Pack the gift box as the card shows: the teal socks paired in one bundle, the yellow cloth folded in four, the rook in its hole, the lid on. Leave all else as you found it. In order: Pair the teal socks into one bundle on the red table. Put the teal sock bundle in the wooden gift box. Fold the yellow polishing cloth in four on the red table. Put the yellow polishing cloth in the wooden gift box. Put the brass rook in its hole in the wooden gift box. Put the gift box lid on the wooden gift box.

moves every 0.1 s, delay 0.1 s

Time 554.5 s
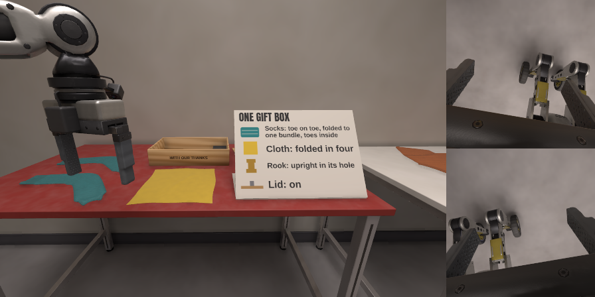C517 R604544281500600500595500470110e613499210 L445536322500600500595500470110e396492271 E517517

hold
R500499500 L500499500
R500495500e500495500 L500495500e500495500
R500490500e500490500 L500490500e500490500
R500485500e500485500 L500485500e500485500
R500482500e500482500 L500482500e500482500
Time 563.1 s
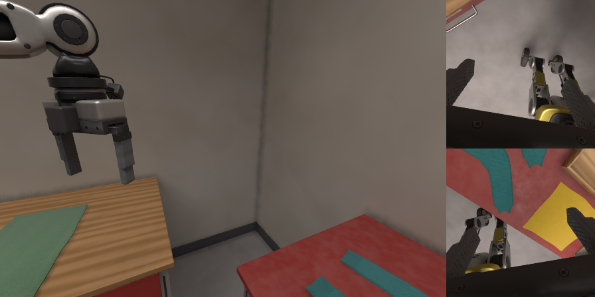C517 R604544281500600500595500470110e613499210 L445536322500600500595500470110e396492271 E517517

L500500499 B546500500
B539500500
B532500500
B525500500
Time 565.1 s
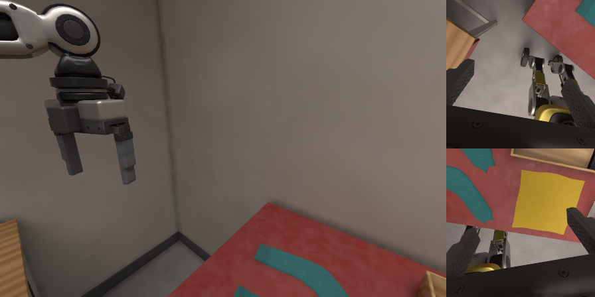C517 R604544281500600500595500470110e614499210 L446536322500600500595500470110e396492271 E517517

B500500426
B500500432
B500500438
B500500445
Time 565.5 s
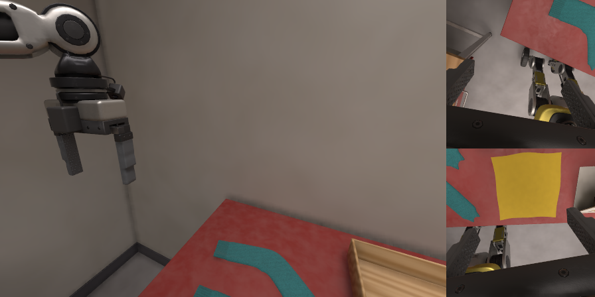C517 R604544281500600500595500470110e614499210 L446536322500600500595500470110e396492271 E517517

R500500501 L499500500 B500500453
B500500463
B500500473
R499500501 B500500484
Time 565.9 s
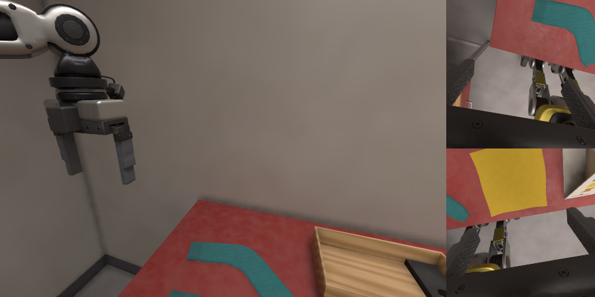C517 R604544281500600500595500470110e613499210 L446536322500600500595500470110e396492271 E517517

L499500499 B500500494
hold
hold
hold
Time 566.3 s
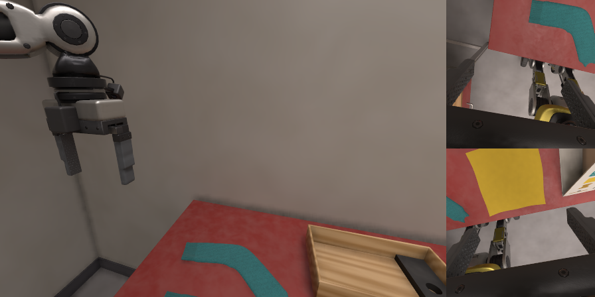C517 R604544281500600500595500470110e613499210 L446536322500600500595500470110e396492271 E517517

hold
E491510
E470536
E443569
E420597
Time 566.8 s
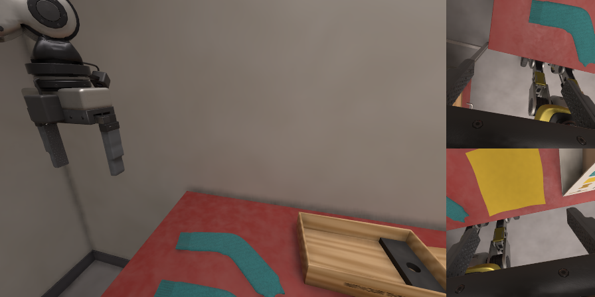C524 R597541292500600500598500480110e614496223 L436532316500600500598500480110e392489260 E511524

E411608
E418599
E442571
hold
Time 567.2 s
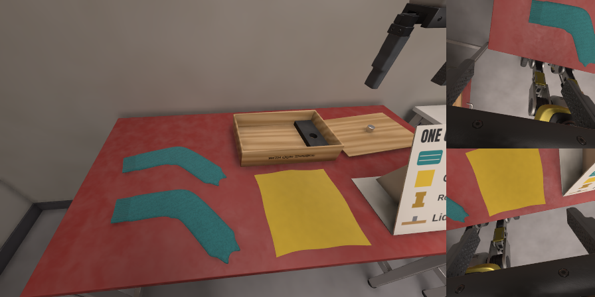C548 R568531326500600500599500515110e608486267 L408523293500600500599500516110e386479225 E491549

hold
hold
hold
hold
hold
